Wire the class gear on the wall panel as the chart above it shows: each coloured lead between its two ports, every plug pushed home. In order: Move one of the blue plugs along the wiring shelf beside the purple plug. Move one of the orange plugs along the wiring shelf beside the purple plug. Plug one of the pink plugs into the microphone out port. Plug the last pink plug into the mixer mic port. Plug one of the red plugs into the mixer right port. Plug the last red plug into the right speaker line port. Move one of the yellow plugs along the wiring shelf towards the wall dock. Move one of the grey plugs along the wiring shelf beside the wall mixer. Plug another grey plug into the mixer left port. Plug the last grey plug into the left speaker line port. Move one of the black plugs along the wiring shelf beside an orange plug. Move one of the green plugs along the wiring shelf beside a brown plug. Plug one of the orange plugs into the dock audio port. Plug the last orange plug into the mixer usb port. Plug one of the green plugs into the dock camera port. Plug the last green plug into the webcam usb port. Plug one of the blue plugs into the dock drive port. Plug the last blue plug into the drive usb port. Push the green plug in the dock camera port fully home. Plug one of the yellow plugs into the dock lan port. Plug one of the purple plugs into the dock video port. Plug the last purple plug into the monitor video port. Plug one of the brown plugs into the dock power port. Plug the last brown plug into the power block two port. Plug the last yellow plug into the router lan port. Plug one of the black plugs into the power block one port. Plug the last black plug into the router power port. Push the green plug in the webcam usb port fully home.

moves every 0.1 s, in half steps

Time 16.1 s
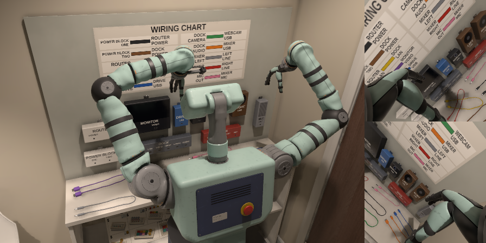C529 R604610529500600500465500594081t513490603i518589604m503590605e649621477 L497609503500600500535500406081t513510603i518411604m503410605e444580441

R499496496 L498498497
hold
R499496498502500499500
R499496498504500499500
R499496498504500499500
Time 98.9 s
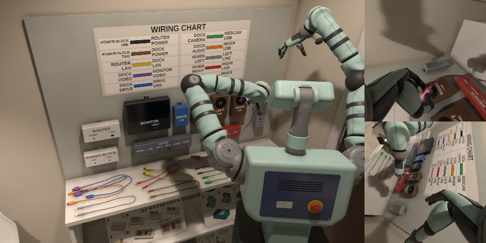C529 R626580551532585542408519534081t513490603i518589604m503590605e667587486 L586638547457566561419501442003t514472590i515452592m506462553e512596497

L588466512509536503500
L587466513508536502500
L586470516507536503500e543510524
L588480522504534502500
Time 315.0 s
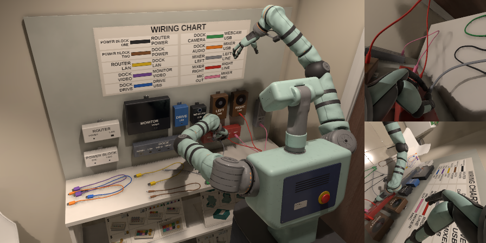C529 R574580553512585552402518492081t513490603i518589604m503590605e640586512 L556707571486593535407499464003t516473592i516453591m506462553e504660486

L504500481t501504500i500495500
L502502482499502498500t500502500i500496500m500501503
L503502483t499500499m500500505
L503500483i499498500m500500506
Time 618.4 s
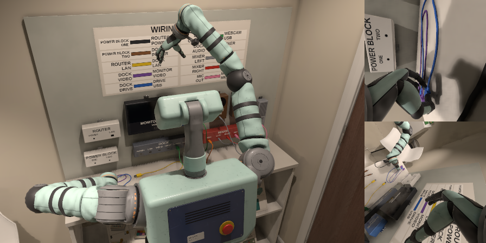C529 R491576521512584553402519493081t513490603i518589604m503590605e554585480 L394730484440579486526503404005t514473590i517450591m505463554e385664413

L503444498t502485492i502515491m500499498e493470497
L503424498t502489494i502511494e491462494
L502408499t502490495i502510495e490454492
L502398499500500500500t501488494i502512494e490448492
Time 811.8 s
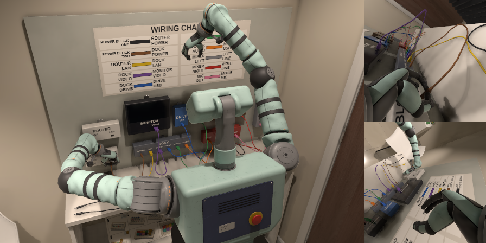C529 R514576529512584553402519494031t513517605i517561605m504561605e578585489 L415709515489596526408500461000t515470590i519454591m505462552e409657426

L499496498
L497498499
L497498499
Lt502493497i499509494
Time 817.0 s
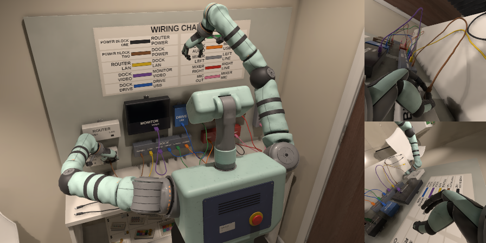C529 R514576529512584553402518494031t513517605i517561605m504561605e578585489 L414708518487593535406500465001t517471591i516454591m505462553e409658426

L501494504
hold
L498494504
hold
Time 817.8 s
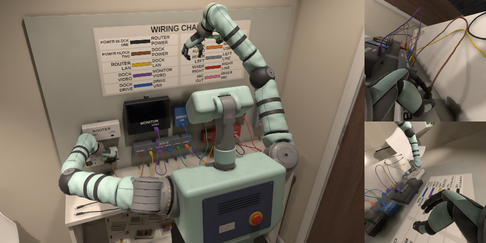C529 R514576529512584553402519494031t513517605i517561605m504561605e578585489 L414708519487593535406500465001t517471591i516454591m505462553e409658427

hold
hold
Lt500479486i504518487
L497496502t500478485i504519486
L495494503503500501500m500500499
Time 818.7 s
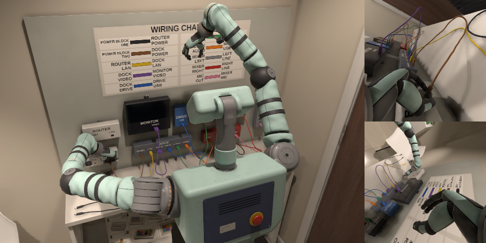C529 R515576529512584553402518494031t513517605i517561605m504561605e577585489 L413707519487592537406500466000t518470591i516453592m505462552e409658427

L491498508
L491498508
L491498508
L490498510
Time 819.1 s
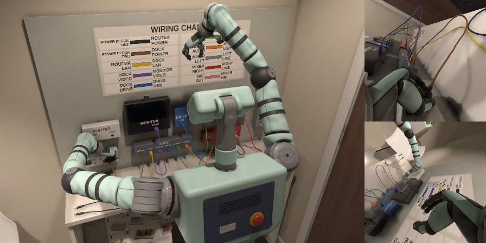C529 R515576528512584553402518494031t513517605i517561605m504561605e577585489 L412707520487592537406500466000t518470591i516453592m505462552e410659429

hold
hold
hold
hold
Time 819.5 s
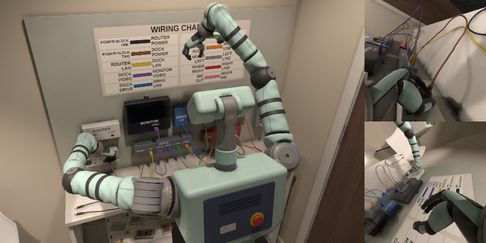C529 R515576528512584553402518494031t513517605i517561605m504561605e577585489 L412707520487592537406500466000t519470591i516453592m505462552e410659429

L497498502t499482488i503517488
L501498497500500500500t499492496i501508496
L502498496t500501500i500499500
L502496496
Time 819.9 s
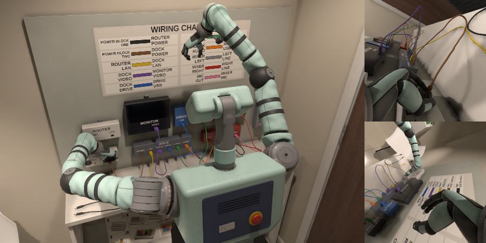C529 R514576529513584552402519494031t513517605i517561605m504561605e577585489 L412707520487592537406500466001t519471591i515453592m505462552e409658428

L504488495t500502500i500498500
L506478491t500503500i500497500
L503468483500498500500t500505500i500495500m500500501
L500466476501494502500t498506500i499493500m500501504
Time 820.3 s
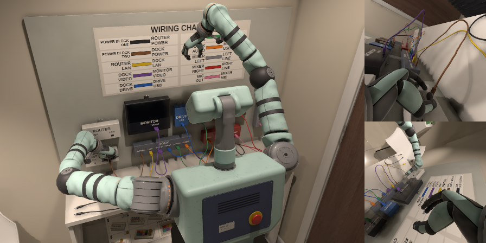C529 R514576529512584553402519494031t513517605i517561605m504561605e578585489 L412703518486592537406500465005t519473591i516450592m505462552e408656425

L492474464504484502500t497504500m500501505
L485486454506474501500m500500505
L480492450507472503500t498500499m500500505
L480494450505472504500m500500505
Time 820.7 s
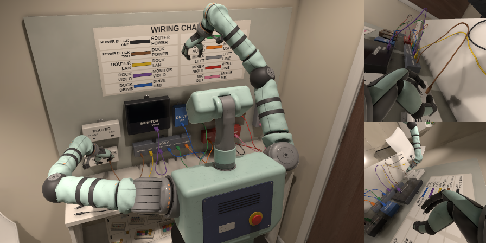C529 R514576529512584553402519494031t513517605i517561605m504561605e578585489 L408700508477590537415499448011t516477591i515444592m505463559e404651411

L480494450505472504500t499500500
L482494456507474503500t499500500
L491496472503484501500m500500501
L499496491
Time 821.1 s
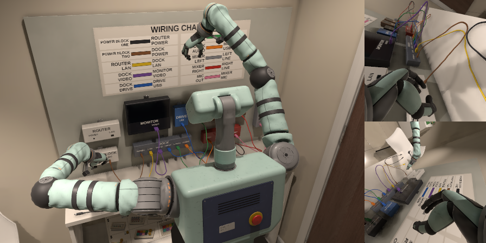C529 R514576529512584553402518494031t513517605i517561605m504561605e578585489 L404700501470588536424500435011t515477591i515444592m505463562e402646400

L502498499500500500500
hold
hold
L496506491501484502500t500501500i500499500
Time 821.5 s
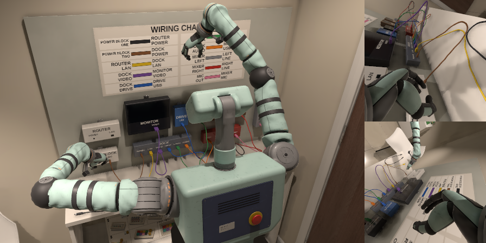C529 R514576529512584553402519494031t513517605i517561605m504561605e578585489 L404700501469588535425500434011t515477591i515444592m505463562e402646400

L489518484501468504500
L488520482502464506500
L486520483502464506500
L487522485502462503500
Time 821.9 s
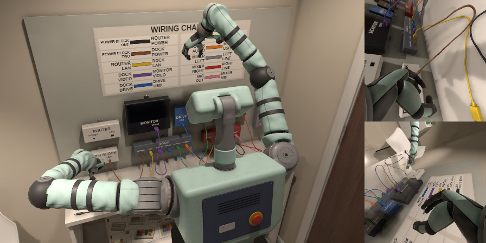C529 R514576529512584553402519494031t513517605i517561605m504561605e578585489 L400706497457587526446498416012t515478591i515443592m505463562e402643397

L487522485502462503500
L486522483502462506500
L486520483502462506500
L487520485503462505500
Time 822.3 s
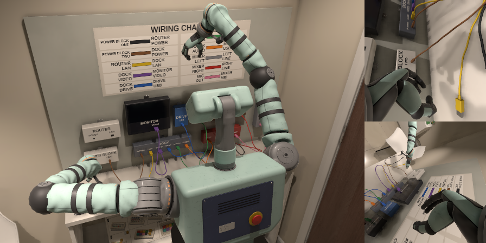C529 R514576529512584553402519494031t513517605i517561605m504561605e578585489 L396711493449585513472498404012t515478591i515443592m505463562e402647396

L487522485502462506500
L486522483502462506500
L484522484502462506500e502528513
L484522484502462506500
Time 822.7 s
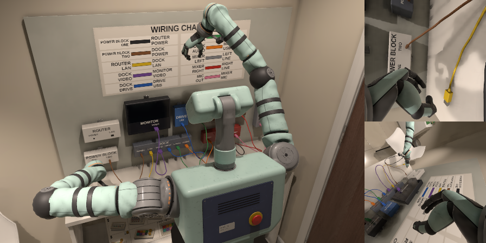C529 R514576529512584553402519494031t513517605i517561605m504561605e578585489 L392717489444583499501500400012t515478591i515443592m505463562e402653398

L487520485501466504500
L493510490501480502500
L499500496501492502500
hold
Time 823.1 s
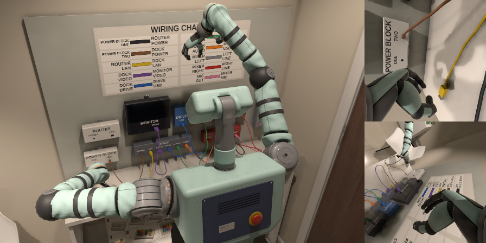C529 R514576529512584553402519494031t513517605i517561605m504561605e577585489 L390719487443582492514500401012t515478591i515443592m505463562e403657399

hold
hold
L503516498498500501500
L503536498
L503536498499502503500
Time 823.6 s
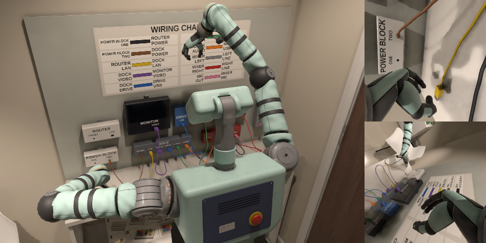C529 R514576529512584553402519494031t513517605i517561605m504561605e577585489 L391722487443582492514500401012t515478591i515443592m505463562e403660400

L502528496
L502520496
L502514499
L503512501
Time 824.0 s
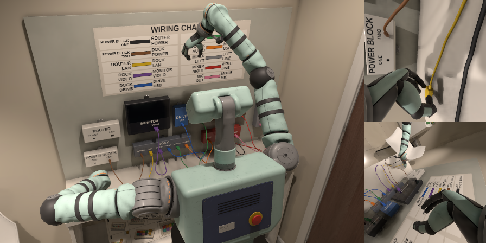C529 R514576529512584553402519494031t513517605i517561605m504561605e577585489 L390729487442581492513500401012t515478591i515443592m505463562e404664400

L502508499
L502502499
hold
hold
Lt500495500i500505500
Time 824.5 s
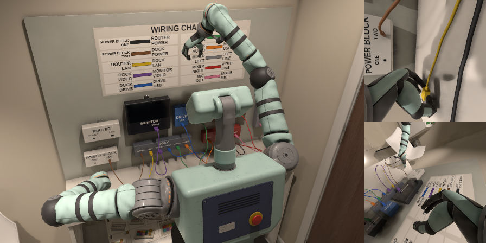C529 R514576529512584553402519494031t513517605i517561605m504561605e577585489 L391731487442581492513500401012t515478591i515443592m505463562e404665401

hold
Li500505500
Li501505500
Li501505500
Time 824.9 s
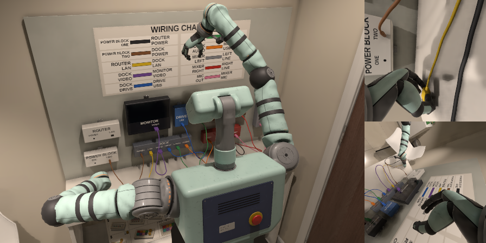C529 R514576529512584553402519494031t513517605i517561605m504561605e577585489 L391731487442581492513500401006t515474591i515447592m505463562e404665401

Lt500502499i500502499
Lt501497497i501505497m500500498
Lt501492496i502508495m500500497
Lt501494497i501505497
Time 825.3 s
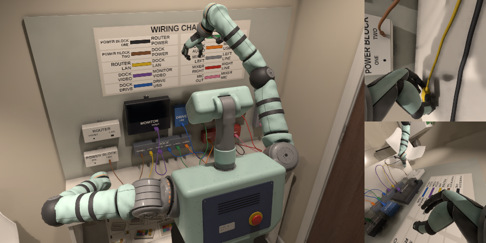C529 R514576529512584553402519494031t513517605i517561605m504561605e577585489 L390731487442581492513500401005t515474590i515450591m505463560e404665401

Lt500496498i500504498m500500497
Lt500495498i500505498
Lt500498499i500502499m500500497
hold
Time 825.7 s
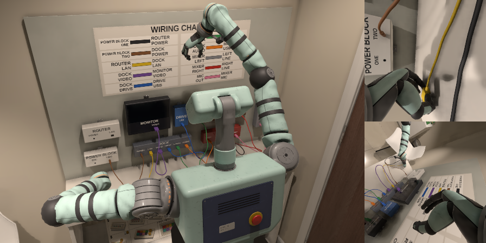C529 R514576529512584553402519494031t513517605i517561605m504561605e577585489 L391731487442581492513500401005t515474589i515450591m505463557e404665401

L502490499t500495498i501505498m500500497
L502480499t500493497i501507496
L503466498t501493497m500500498
L505456497500502500500t501490497i502509496m500499498
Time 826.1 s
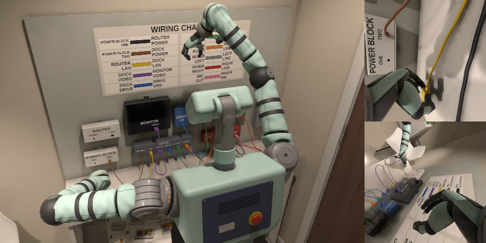C529 R514576529512584553402519494031t513517605i517561605m504561605e577585489 L391728487442581492513500401005t515474589i515450591m505463555e404663400

L510446490500512500500
L516434481500524500500
L522428475500532500500t501490495i501511494
L525428473500536500500t502488494i502513493
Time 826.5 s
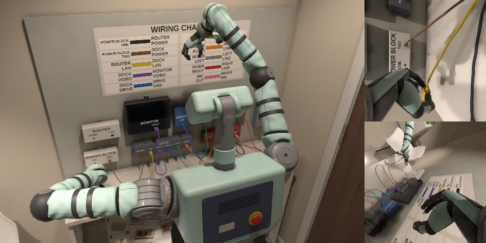C529 R514576529512584553402519494031t513517605i517561605m504561605e577585489 L393714484441581502497500400005t515473590i515450592m505462553e402650393

L525430476500536500500t502486492i503515491
L524430481500538500500t502484491i504516490
L525432490500538500500t501481489i504518488
L528434498499536498500t502480487i505519486
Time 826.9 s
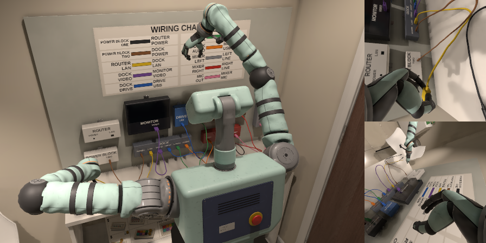C529 R514576529512584553402519494031t513517605i517561605m504561605e577585489 L399700481443580518470500405005t516473590i515450592m505462553e404633385

L531436506499536498500
L531438513500538500500
L530440516500538500500
L531440517501536497500
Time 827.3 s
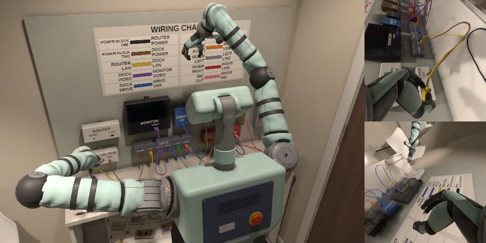C529 R514576529512584553402519494031t513517605i517561605m504561605e577585489 L404688483449581530447499415004t516473590i515450592m505462553e406626382

L532442522502536499500
L532444529500538500500
L533446538499538498500
L534450549501536497500
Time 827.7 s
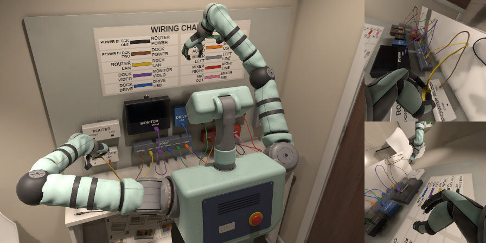C529 R514576529512584553402519494031t513517605i517561605m504561605e577585489 L411676489460581543426499433004t516472590i515450592m505462553e405627385

L535454558501536497500e484538565
L534458564500536500500
L532462561500532500500
L527470550500524500500
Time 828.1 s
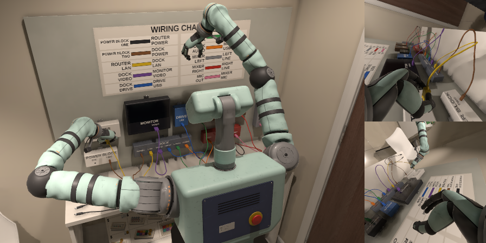C529 R514576529513584553402519494031t513517605i517561605m504561605e578585489 L420667504476582552409500458004t516472590i515450592m505462553e403635401

L522476539500518500500
L518480529500514500500
L511486516500510500500
L506492505
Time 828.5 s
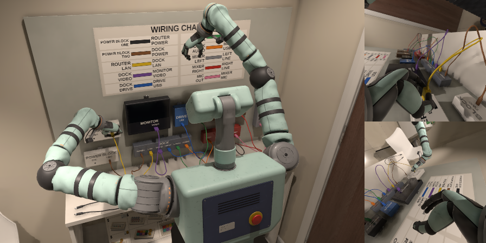C529 R514576529512584553402519494031t513517605i517561605m504561605e578585489 L423663511483582554405500469004t516473590i515450592m505462553e403638411

Lt500482488i504519487
Lt499486492i503515491m500500499
Lt498490495i502511494m500500498
Lt499491495i502510494m500500499
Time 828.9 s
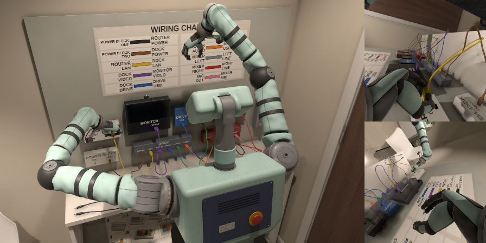C529 R514576529512584553402519494031t513517605i517561605m504561605e578585489 L423663511483582555405500469004t515473590i515450592m505462552e403638411

hold
hold
hold
hold
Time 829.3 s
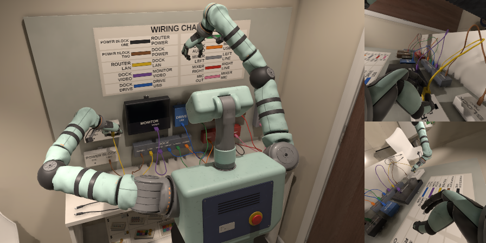C529 R514576529512584553402519494031t513517605i517561605m504561605e578585489 L423663511483582555405500469005t515473590i517450592m505462552e403638411

L502496496
hold
hold
hold
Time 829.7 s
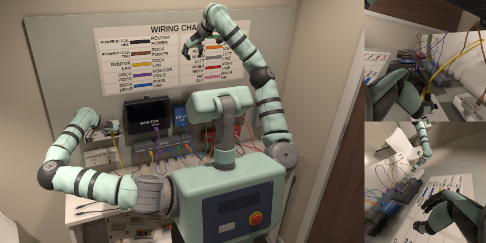C529 R514576529512584553402519494031t513517605i517561605m504561605e578585489 L423663511483582555405500469004t514473590i517450592m505462552e403638411

L500516507499496496500
L499532516498490489500
L497532514499490488500
L498524511499492491500
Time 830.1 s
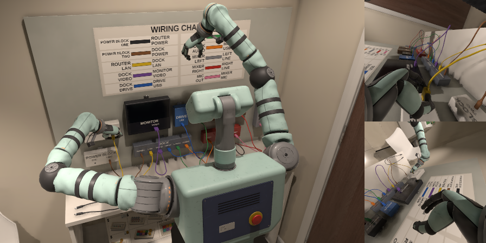C529 R514576529512584553402519494031t513517605i517561605m504561605e578585489 L422670514485584553407507463004t514473590i517450592m505462552e403641412

L498516508498496494500
L500510507498498497500
L501506509
L498502508499502503500
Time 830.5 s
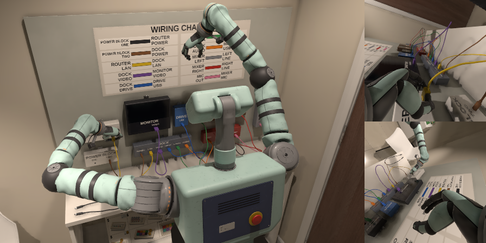C529 R514576529512584553402519494031t513517605i517561605m504561605e578585489 L422672516486585551408508462005t514473590i517450592m505462552e404643415

L499498506498504504500
L501498504
hold
Lt502491496m500500501
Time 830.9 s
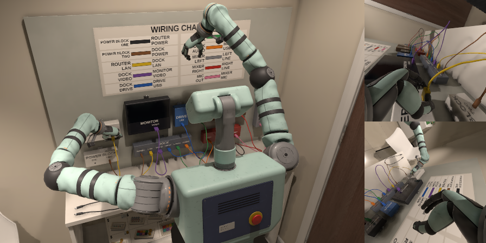C529 R514576529512584553402519494031t513517605i517561605m504561605e578585489 L421673517486585551407507464005t514473590i517450592m505462552e404644417

hold
hold
hold
L503496501
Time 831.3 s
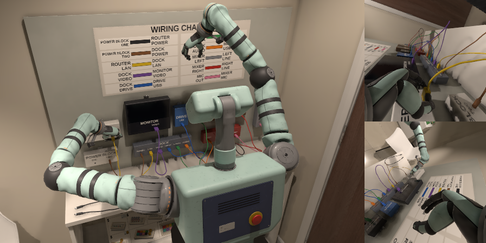C529 R514576529512584553402519494031t513517605i517561605m504561605e578585489 L421673517486585551407507464005t515473590i517450592m505462553e404644416

L503494501497500499500
L501494502
L501494504
L502496503
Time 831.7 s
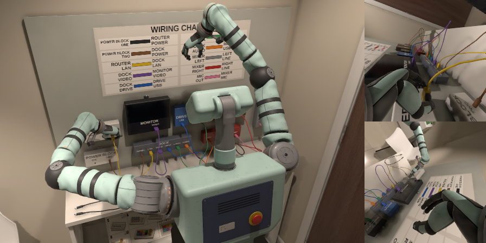C529 R514576529512584553402519494031t513517605i517561605m504561605e578585489 L421672518486586549407506463005t515473590i517450592m505462553e405644418

L502496503500502500500
L501496504
L501496504
Lt502490496i501511494
